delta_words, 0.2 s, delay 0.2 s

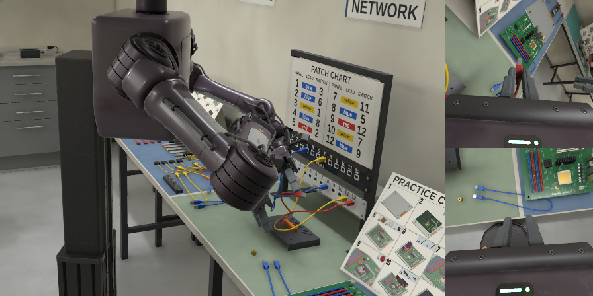R 128 580 1170, 39 91 16, 37 0 -93, 23. L 242 587 1420, 31 58 -75, -39 -64 -66, 11. Base. Camera 805, 1 31 95, 100 -4 0

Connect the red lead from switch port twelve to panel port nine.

R right 0 L right 2 up 16 away 36 tipnear 11 ccw 13 tipleft 5 close 11 B500500500
